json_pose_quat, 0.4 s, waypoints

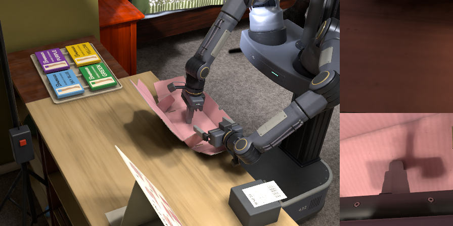R 541 24 731, 11 3 -99, -22 -97 -6, 0. L 534 154 799, -5 -97 -24, 100 -5 0, 109. Base. Camera 1367 1221 1870, -42 -68 -61, -87 50 4
{"right": {"position": [0.541, 0.024, 0.731], "rotation": [0.023, -0.992, 0.110, -0.054], "gripper": 0.000}, "left": {"position": [0.534, 0.154, 0.799], "rotation": [0.423, 0.571, 0.542, -0.448], "gripper": 0.109}, "base": [0.000, 0.000, 0.000]}

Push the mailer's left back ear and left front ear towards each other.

{"right": {"position": [0.538, 0.023, 0.723], "rotation": [0.021, -0.992, 0.110, -0.051]}, "left": {"position": [0.536, 0.151, 0.791], "rotation": [0.424, 0.573, 0.539, -0.448], "gripper": 0.069}}
